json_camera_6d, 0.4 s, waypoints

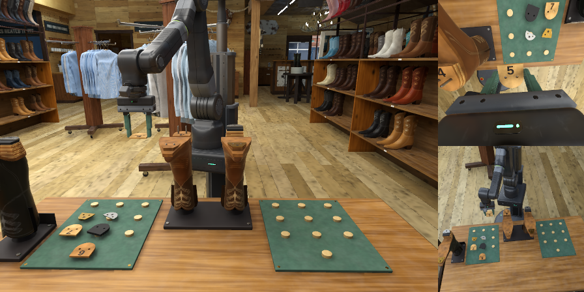R -261 -41 953, 0 96 28, -100 0 0, 54. Base. Camera 1209, -1 -96 -28
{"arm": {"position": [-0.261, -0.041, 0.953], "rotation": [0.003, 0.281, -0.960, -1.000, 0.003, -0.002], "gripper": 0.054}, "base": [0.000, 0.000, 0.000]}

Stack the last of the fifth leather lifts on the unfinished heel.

{"arm": {"position": [-0.182, -0.091, 0.932], "rotation": [-0.019, 0.280, -0.960, -1.000, 0.002, 0.021], "gripper": 0.044}, "base": [0.000, 0.000, 0.000]}
